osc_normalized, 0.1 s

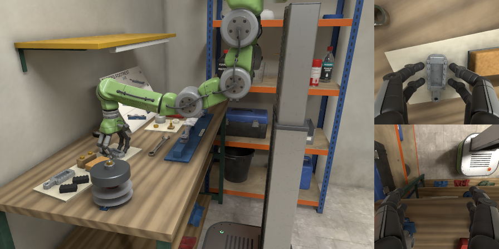R 137 -518 83, 0 0 -100, 0 100 0, 126, tips 18 -74 147, 18 74 147, -18 74 147, -18 -74 147. L 544 227 24, 0 0 -100, 41 91 0, 48, tips 18 32 146, 18 -32 146, -18 -32 146, -18 33 146. Base. Camera 12 1120 505, 24 -91 -35, -97 -25 -1

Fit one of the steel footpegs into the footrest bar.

[0.000, 0.000, 0.000, 0.000, 0.000, 0.000, -1.00, 0.000, 0.000, 0.000, 0.000, 0.000, 0.000, 0.000, 0.000, 0.000, 0.000, 0.000, 0.000, 0.000, 0.000, 0.000, 0.000, 0.000, 0.000, 0.36, 0.000, 0.000, 0.000, 0.000, 0.000, 0.000, 0.000, 0.000, 0.000, 0.000, 0.000, 0.000, 0.000, 0.000, 0.000]
